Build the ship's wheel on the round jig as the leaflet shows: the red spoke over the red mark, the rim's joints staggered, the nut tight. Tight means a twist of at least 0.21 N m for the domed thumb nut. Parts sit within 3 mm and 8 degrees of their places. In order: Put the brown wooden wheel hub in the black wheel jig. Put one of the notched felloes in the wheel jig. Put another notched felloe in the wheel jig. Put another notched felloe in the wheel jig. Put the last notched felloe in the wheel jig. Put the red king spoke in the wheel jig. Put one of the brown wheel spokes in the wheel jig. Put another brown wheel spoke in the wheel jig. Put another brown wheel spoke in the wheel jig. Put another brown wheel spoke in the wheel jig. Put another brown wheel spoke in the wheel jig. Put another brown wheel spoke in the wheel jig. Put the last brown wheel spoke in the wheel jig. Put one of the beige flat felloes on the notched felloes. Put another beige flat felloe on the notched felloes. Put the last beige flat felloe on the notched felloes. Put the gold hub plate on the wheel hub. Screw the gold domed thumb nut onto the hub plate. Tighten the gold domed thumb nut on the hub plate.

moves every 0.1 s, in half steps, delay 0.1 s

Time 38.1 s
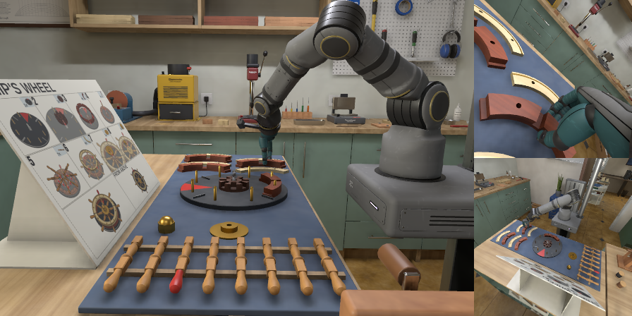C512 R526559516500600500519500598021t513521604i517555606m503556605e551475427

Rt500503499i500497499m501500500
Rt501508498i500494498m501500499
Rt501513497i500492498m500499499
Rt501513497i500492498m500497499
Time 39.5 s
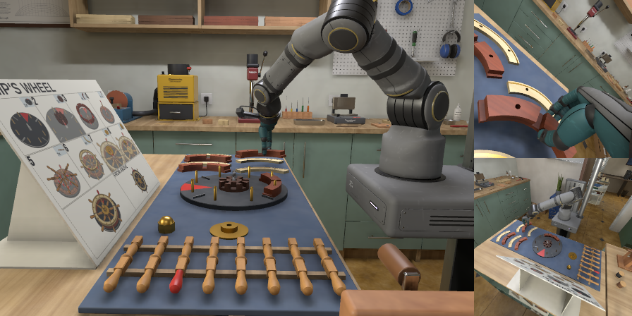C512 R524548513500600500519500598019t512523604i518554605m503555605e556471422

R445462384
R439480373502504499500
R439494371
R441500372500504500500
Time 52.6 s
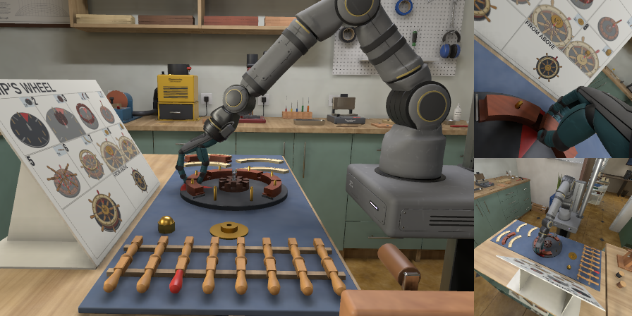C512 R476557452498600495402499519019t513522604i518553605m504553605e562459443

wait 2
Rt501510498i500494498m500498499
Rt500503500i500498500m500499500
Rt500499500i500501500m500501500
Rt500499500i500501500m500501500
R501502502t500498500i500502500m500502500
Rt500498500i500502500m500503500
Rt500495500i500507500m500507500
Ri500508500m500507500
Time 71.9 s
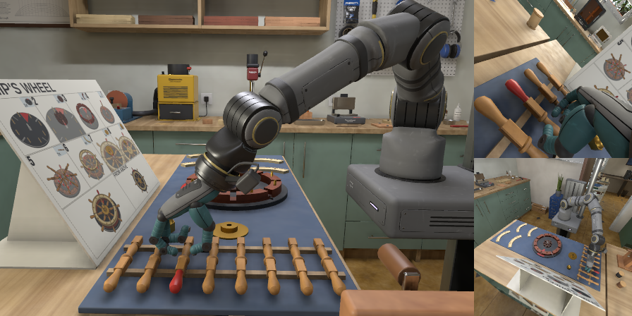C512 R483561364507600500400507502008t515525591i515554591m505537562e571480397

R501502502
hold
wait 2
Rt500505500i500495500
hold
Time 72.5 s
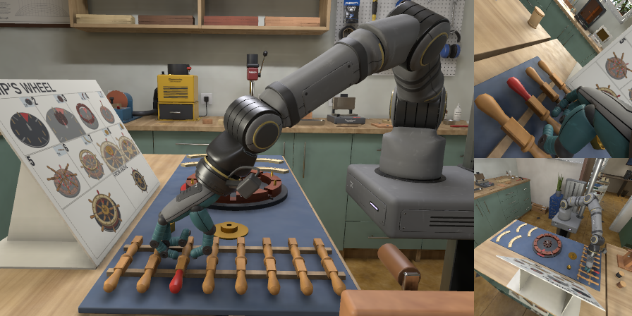C512 R483562364507600500400507502008t515525591i515554591m505537562e571480396

hold
Ri501495500
Rt500499500
Rt500498499i500499499
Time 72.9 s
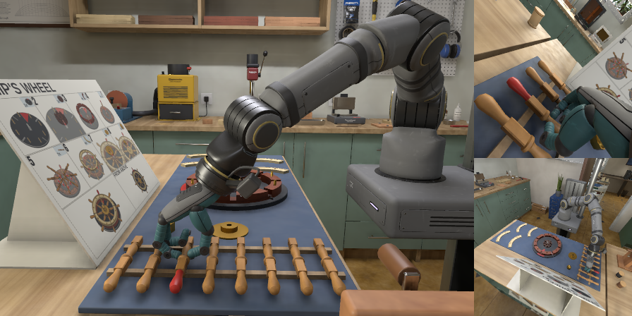C512 R483562364507600500400507502001t515529591i516548592m505537562e571480397

Rt500502498i500498498m500500499
Rt501505497i501497497m500500497
hold
Rt501506498i501495498m500500497
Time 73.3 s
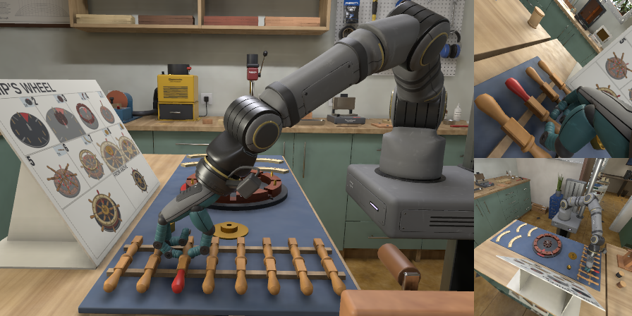C512 R483562364507600500400507502000t515529589i516548591m505537560e571480397

Rm500500497
hold
Rm500500497
hold
R500496503i501494498m500500498
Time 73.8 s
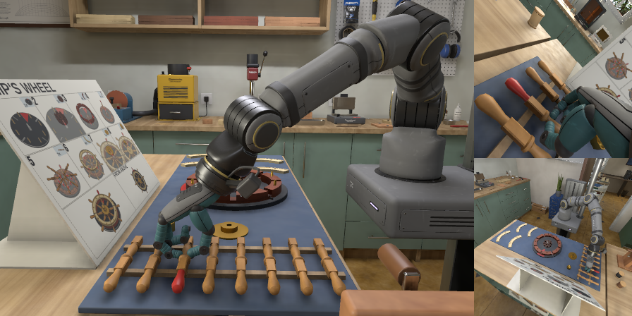C512 R483562364507600500400507502000t515530590i516547591m505537557e571480397

R500482503m500500498
R498464504500502500500
R499438513500508500500
R500420527498520501500i500495497m500501499
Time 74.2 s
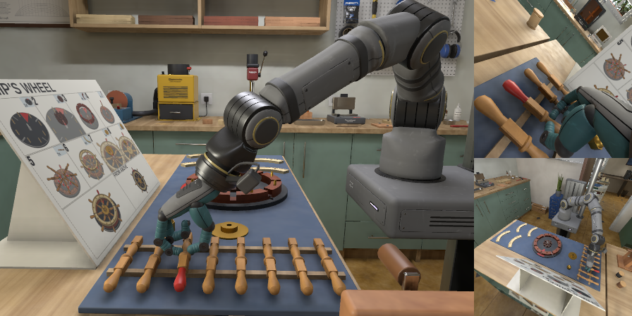C512 R483558364507600500400507502000t515530590i516547592m506537554e572478397

R502420563500536503500
R502432598500550503500
R501456623501560502500
R503476632501566502500
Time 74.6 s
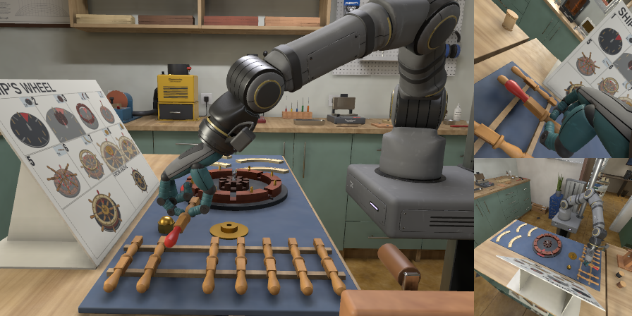C512 R483546375505600498403505523000t515529590i515547592m506538553e577471399

R502490630502568503500
R501496626502568503500
R501500623502570503500
R502500620502570503500
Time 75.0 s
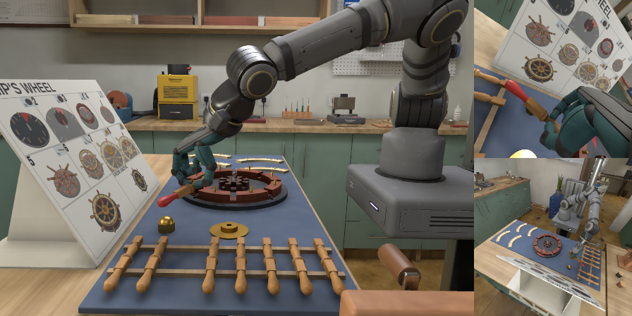C512 R484544394503600497416504554000t515529590i515547592m506538553e579471399

R502500618505570504500
R502500618504568502500
R500500622504568502500
R501502626504568502500e458530504
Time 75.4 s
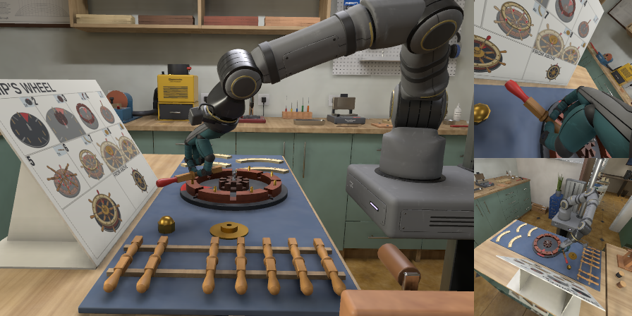C512 R484544416499600498449501586000t515529590i515547592m506538553e574474399

R501508633504568502500
R502516635504566502500
R502530620503554500500
R501542596503542500500
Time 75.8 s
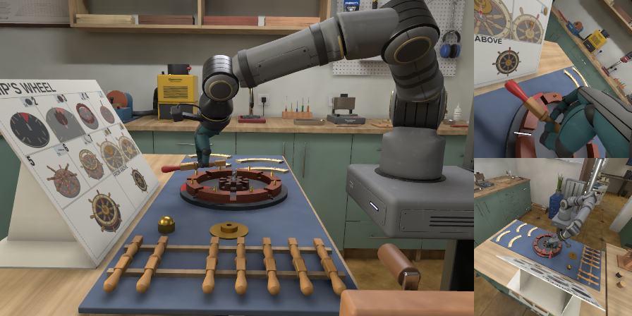C512 R484546438498600500486499599000t515529590i515547592m506538553e565480401

R501548559503528500500
R500544530503516500500
R499530513500508500500
R499516506500502500500
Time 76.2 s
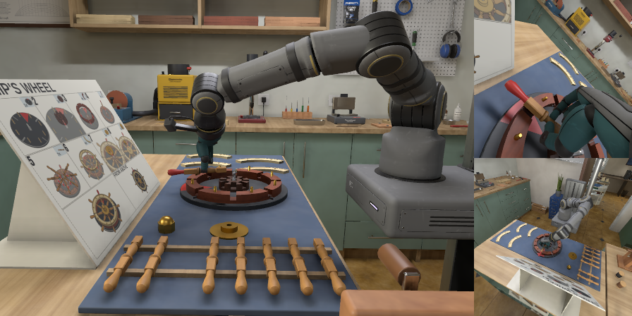C512 R484553448498600502502498600000t515529590i515547592m506538553e560485403

R500504503
hold
hold
hold
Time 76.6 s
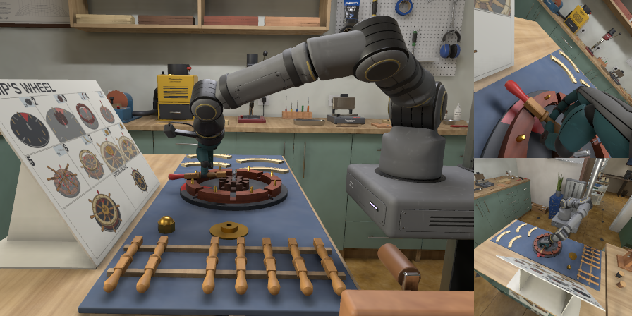C512 R484554449498600502503498600000t515529590i515547592m506538553e560485403

R500500500501500504500
R500500500504498509500
R501500502507496512500i501494496
R501502502507496512500
R500504503504498509500
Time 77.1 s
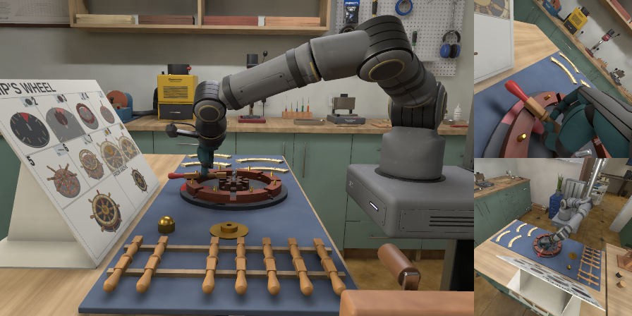C512 R484555448494600504502496600000t515529590i515547592m506538553e561485401

R500506503
R500506503
R501506502
hold
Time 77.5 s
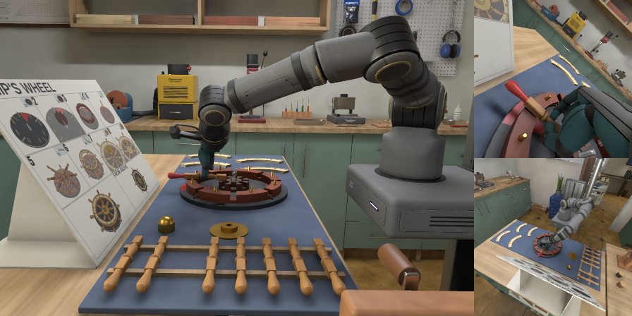C512 R484556449490599506501494600000t515529590i515547592m506538553e563486400

hold
hold
R500500503
R500504503
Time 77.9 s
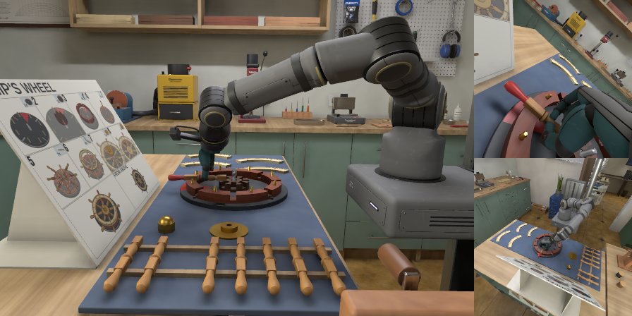C512 R484556449490599506501494600000t515529590i515547592m506538553e563486400

R500506503498500501500
R498508501
R498510501
R498510501498500501500
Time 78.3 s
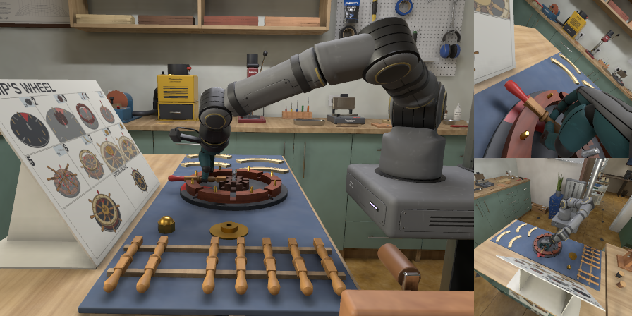C512 R484557449489599505501495600000t515529590i515547592m506538553e563486400

R500510503
R500506503497500500500
hold
hold
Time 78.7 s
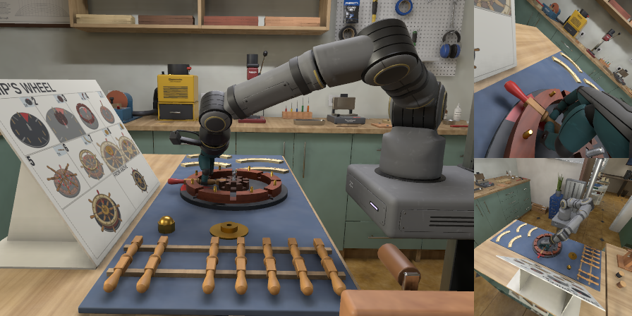C512 R484559449489599504501496600000t515529590i515547591m506538553e562487400

hold
Rt500503499i500497498
Rt500499500i500499500
Ri500501500
Rt500498500i500502500
Rt500498500i500503500
Rt500497500i500503500
Rt500496500i499504500
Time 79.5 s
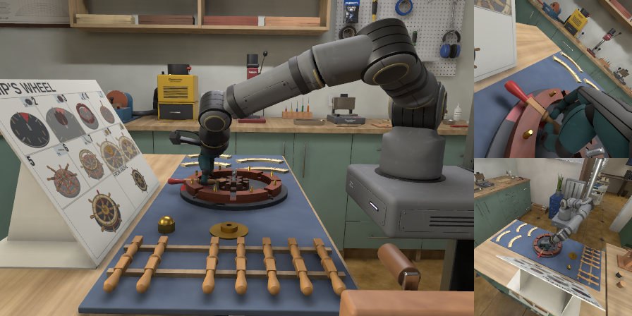C512 R484559449489599504501496600004t515527590i515550592m506538553e562486400

Rt500498500i499504500m500499504
Rm500499506
Rm500499506
R501490502m500500505
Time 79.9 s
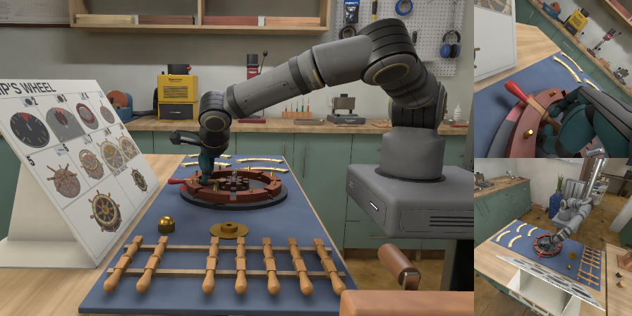C512 R484559449489599504501496600008t515525590i515554592m506536558e562486400

R501474502
R499452496500494500500m500500502
R497432482500486500500
R493428453502474499500m500500501
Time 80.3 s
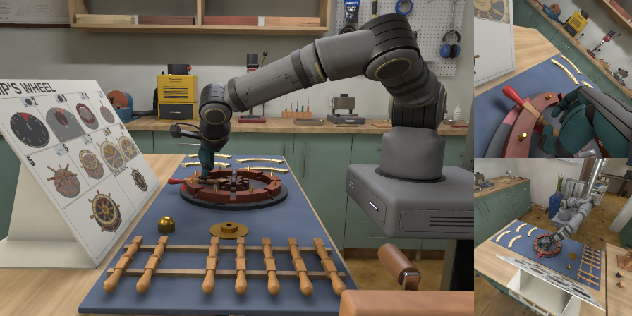C512 R484552448489599504498496600008t515525590i515554592m506536562e564483400

R489438414504460499500
R485458385506448498500
R483476369508438497500
R481488370508434497500
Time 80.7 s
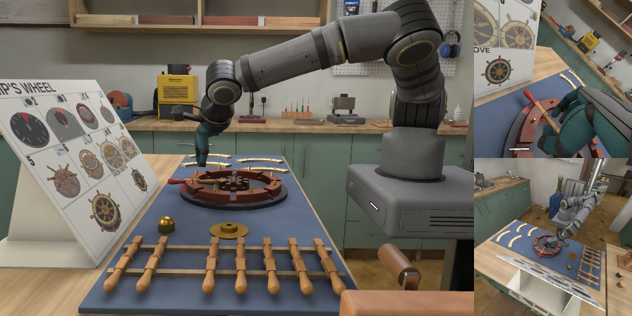C512 R481544431489599504471493596008t515525590i515554592m506536562e572478397

R482496374509432498500e539496479
R484498380507432500500e537496483
R486500383508432501500
R486500386507432502500
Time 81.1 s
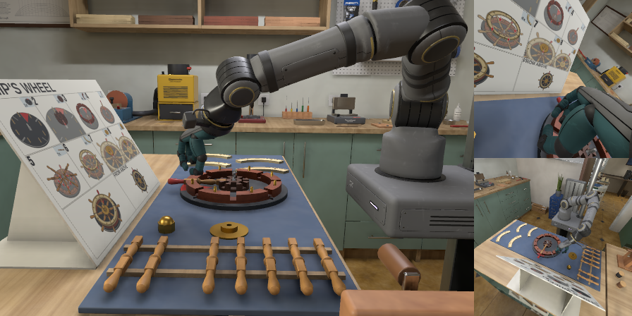C512 R479543412489599505440489580008t515525590i515554592m506536562e577478395

R486500386507432502500
R485500385507432502500
R484500377507432502500
R483506373506432505500
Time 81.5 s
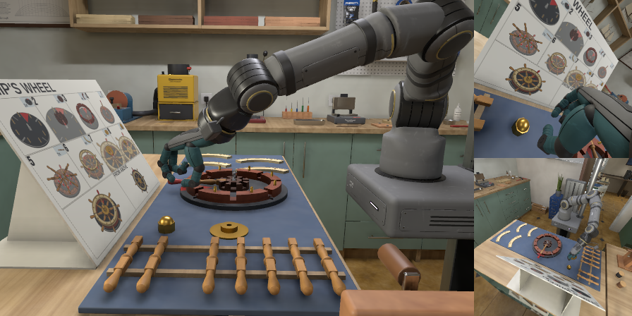C512 R476543392486599504414486549008t515525590i515554592m506536562e580477394

R483516369505434506500
R485532382504442505500
R487550405502454503500
R489558438501466502500
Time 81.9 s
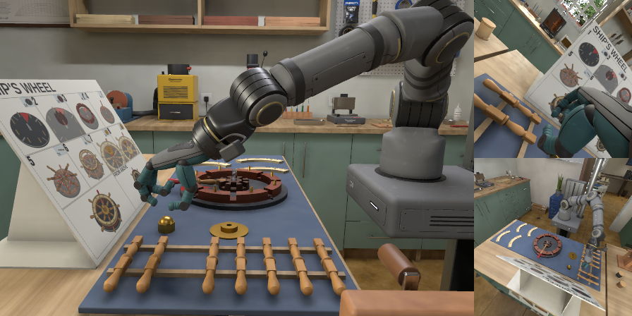C512 R473548369482598502402482511008t515525590i515554592m506536562e577480394

R495556469500478503500
R497542490
hold
hold
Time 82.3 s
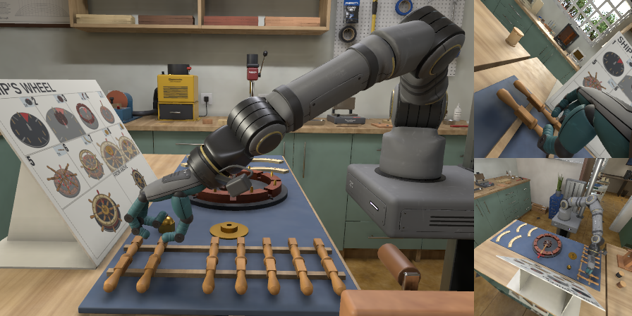C512 R473556364481598500402481502008t515525590i515554592m506536562e575484393

R500502503
hold
hold
R500510503
R500520503
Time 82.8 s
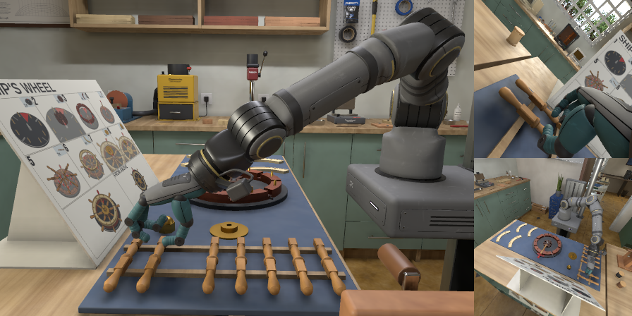C512 R473556364481598500402481502008t515525590i515554592m506536562e575484392

R500530503
R498530501
R500522503
hold
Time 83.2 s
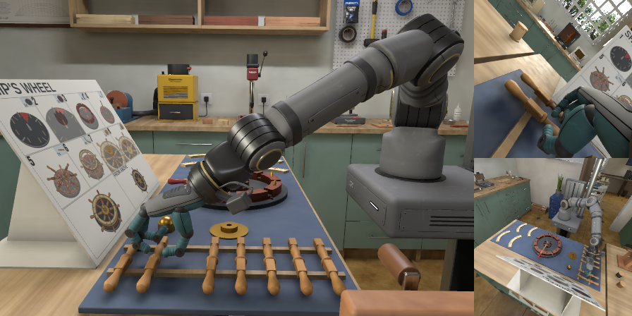C512 R473561364481598500402481502008t515525590i515554592m506536562e574486392

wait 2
Rt500502500i501497500
Rt500505500i501495500
hold
Ri500495500
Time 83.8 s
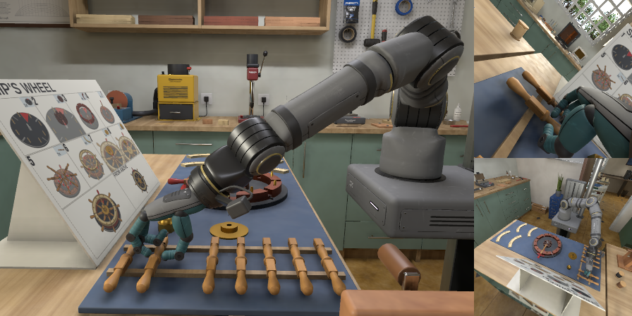C512 R473562364481598500402481502003t515528590i515551592m506536562e574487391

Ri500495500
Rt500497500i500499500
Rt500500499i501498498m500500499
Rt500503498i501496497m500500497
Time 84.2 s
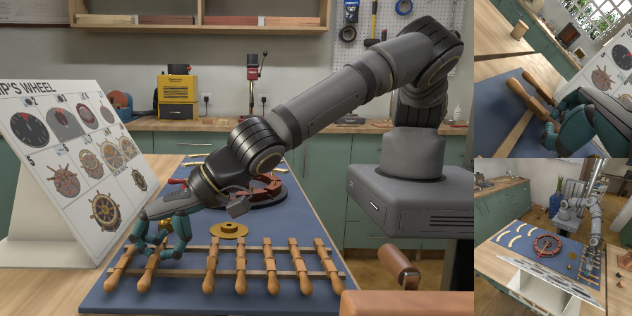C512 R473562364481598500402481502001t515528590i515548592m506536562e574487391

Rt500505498i501495497
Rm500500497
Rt501505498i501494498m500500497
hold
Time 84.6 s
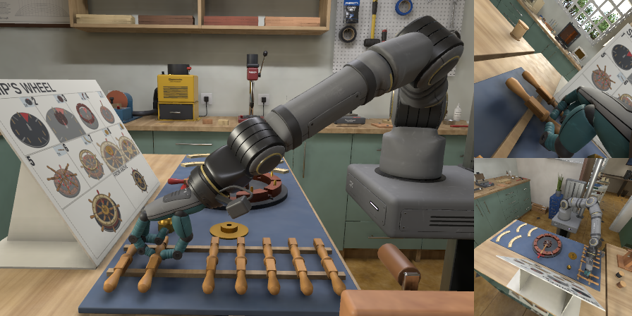C512 R473562364481598500402481502001t515529590i516547591m506537559e574487391

Rm500500497
Rt501506498
hold
R500490500t500506498m500500498
R498474501
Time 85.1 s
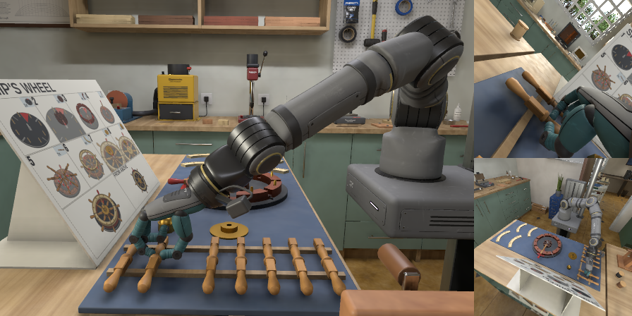C512 R473562364481598500402481502000t515529590i516547592m506537555e574487391

R500448507500502500500
R503426520500506500500m500501499
R510418547499516498500
R517424584499526498500
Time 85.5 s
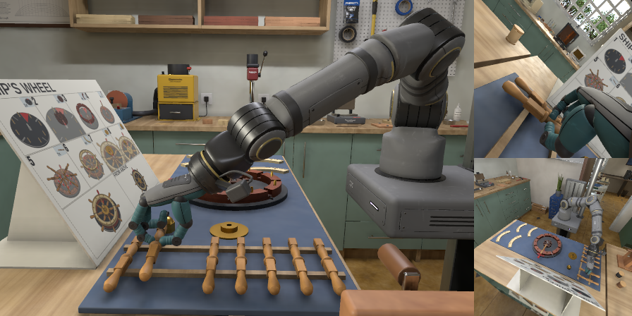C512 R473555365481598500402481503000t515529590i516547592m506537554e575483393

R523444619499534498500
R529468640499540498500
R532486648499544498500
R532496651499548498500
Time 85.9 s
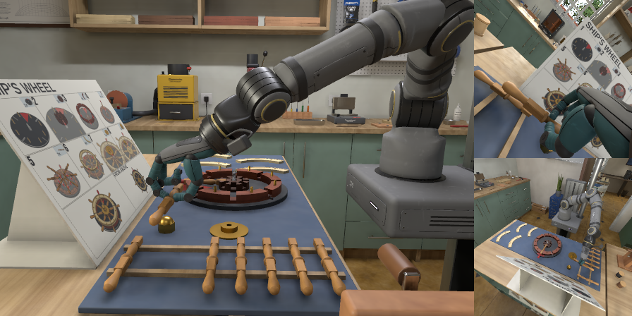C512 R477544385482598503404481523000t515529590i516547592m506538553e583472396

R532498651498550501500
R531500653498550501500
R531504653498548501500
R530510652500546500500
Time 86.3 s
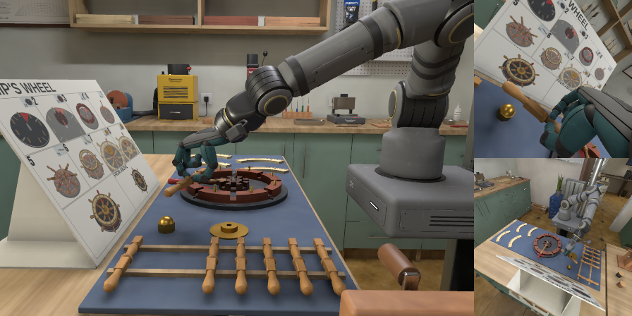C512 R482544410483598507415482549000t515529590i516547592m506538553e586470397

R528522639500540500500
R523536615500530500500
R517546580500522500500
R510550547
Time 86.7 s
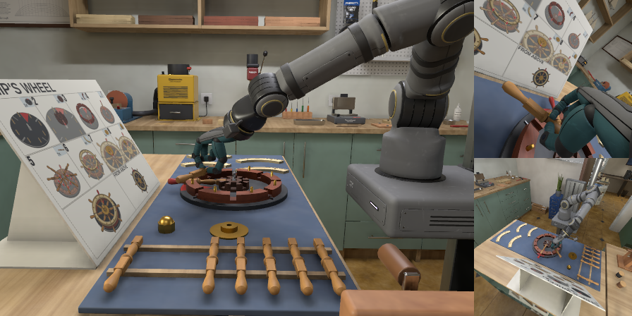C512 R487548433484598509427482566000t515529590i516547592m506538553e583471397

R504540522500508500500
hold
R500508503
hold
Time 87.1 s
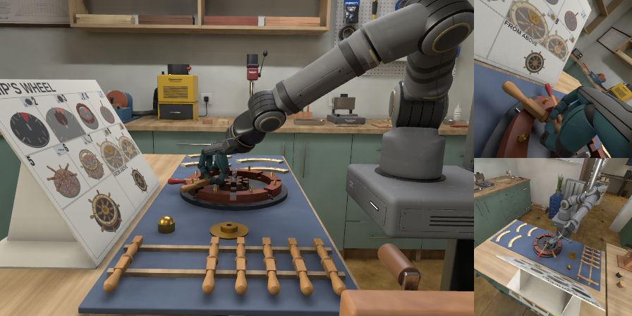C512 R488554437485598510431482570000t515529590i516547592m506538553e580474396

hold
hold
R501500502497504500500
R501500502494508502500t502505498i501494496
R501502502492510503500
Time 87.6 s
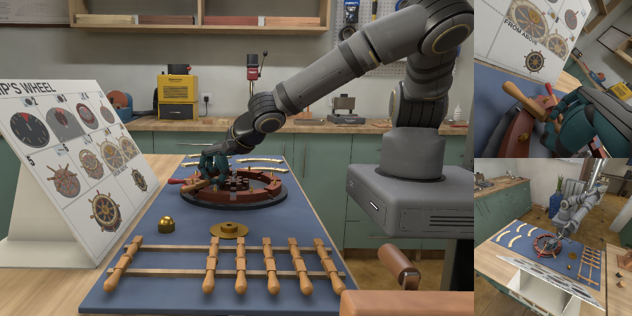C512 R488555436485598509432483571000t515529590i516547592m506538553e580474396

R500502500494510505500
R500504500495508504500
R500504500
R500506503
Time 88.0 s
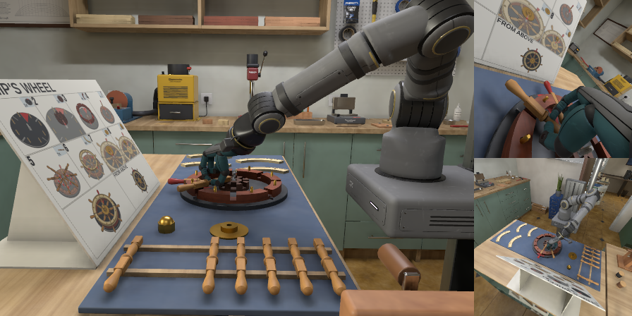C512 R488555436483598507436483575001t516529590i516546592m506538553e580475395

R500506503
hold
hold
R500500503
R500496503
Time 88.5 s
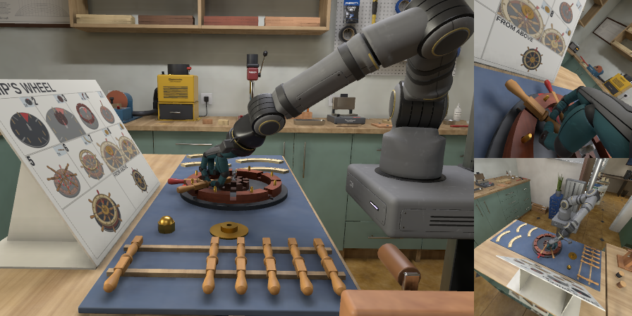C512 R488556436483598507436483575000t516529590i516546591m506538553e580475395

R500496503497494500500
R500496503495490496500
R498496504492486496500
R499498506492486496500
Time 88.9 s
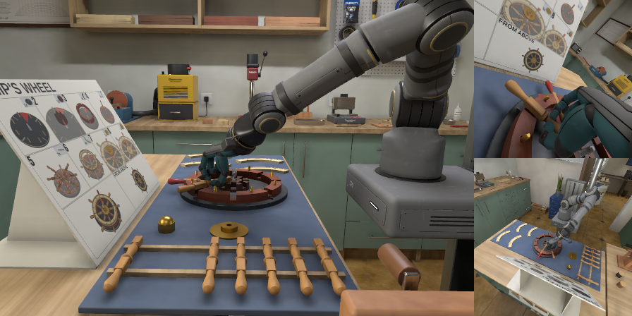C512 R488555436484599505433485573000t516529590i516546591m506538553e580473396

R498500504
R500504503497494500500
R500506503
R500506503
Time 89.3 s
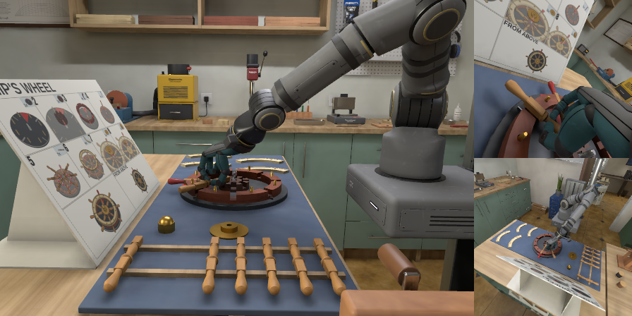C512 R488556437485599501429488570000t516529590i516546591m506538553e578469401

hold
R500502500
hold
hold
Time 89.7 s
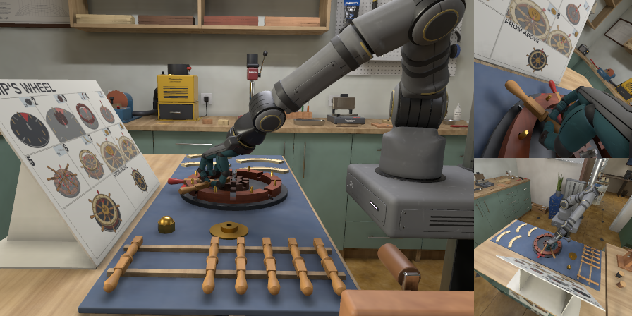C512 R488556436485599501429488570000t516529590i516546591m506538553e578470400

hold
R500500503
R500502503
R500506503499500498500
R500508503
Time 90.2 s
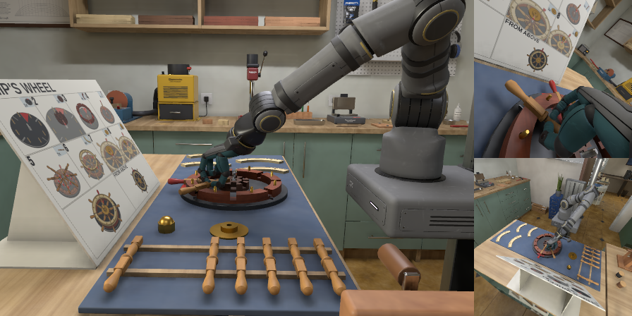C512 R488557436485599501429488570000t516529590i516546591m506538553e578470400

R498510501498500497500
R498510501
R498510501
R500506503
